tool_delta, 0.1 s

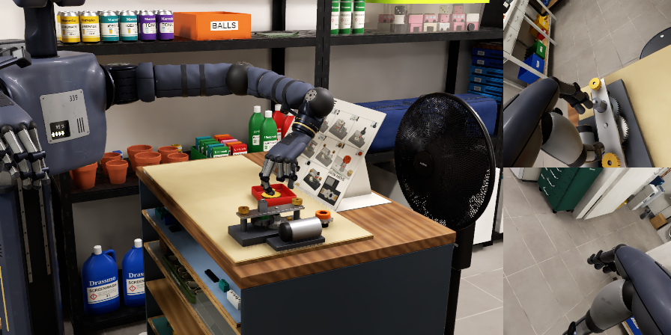R -373 284 910, 0 100 0, 82 0 -57, 96, tips 15 -12 123, 21 106 124, 4 106 125, -13 107 122, -28 104 102. L 70 456 1351, 0 100 0, 80 0 60, 50, tips 15 -14 124, 24 -79 125, 6 -79 125, -10 -40 66, -21 -39 60. Base. Camera 590, 0 29 96, 100 0 0

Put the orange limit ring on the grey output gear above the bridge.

R500500500 L491538506500500450501t500500500i500500500m500501500r500499499l500500500 B500500500
